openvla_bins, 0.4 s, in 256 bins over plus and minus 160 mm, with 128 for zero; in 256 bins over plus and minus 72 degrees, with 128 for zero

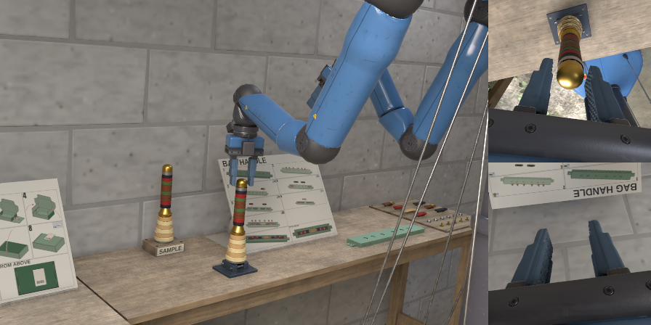R 220 -178 1761, -48 68 56, -70 9 -71, 43. L -6 49 1582, -8 98 20, 96 2 26, 38. Base. Camera 622, 8 -98 -20

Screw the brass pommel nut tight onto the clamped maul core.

128 128 128 128 128 128 117 128 129 128 127 139 130 63 128 128 128
